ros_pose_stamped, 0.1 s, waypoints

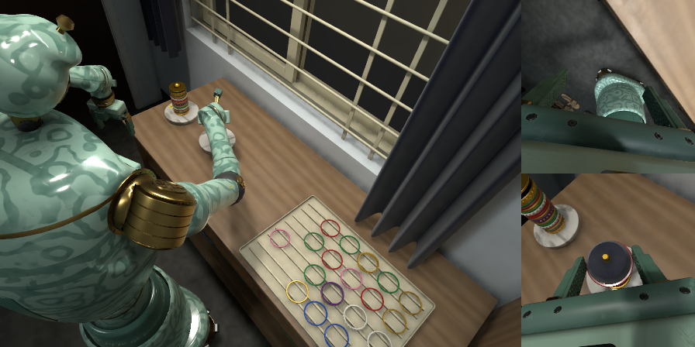R 659 17 139, 64 36 -68, 50 -87 0, 67. L 423 279 165, 1 0 -100, 17 -98 0, 110. Base. Camera -132 -501 980, 58 23 -78, 42 -90 5
right_pose: {position: {x: 0.6591, y: 0.0172, z: 0.1391}, orientation: {x: -0.885, y: -0.238, z: -0.387, w: 0.101}}
right_gripper: {position: 0.0671}
left_pose: {position: {x: 0.4229, y: 0.2794, z: 0.1654}, orientation: {x: -0.996, y: -0.087, z: -0.004, w: 0.001}}
left_gripper: {position: 0.1100}
base: {forward: 0.0000, left: 0.0000, turn_left: 0.000}

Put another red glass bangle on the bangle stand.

right_pose: {position: {x: 0.6585, y: 0.0171, z: 0.1065}, orientation: {x: -0.885, y: -0.238, z: -0.388, w: 0.101}}
right_gripper: {position: 0.0644}
left_pose: {position: {x: 0.4232, y: 0.2791, z: 0.1654}, orientation: {x: -0.996, y: -0.087, z: -0.004, w: 0.001}}
base: {forward: 0.0003, left: -0.0007, turn_left: 0.001}
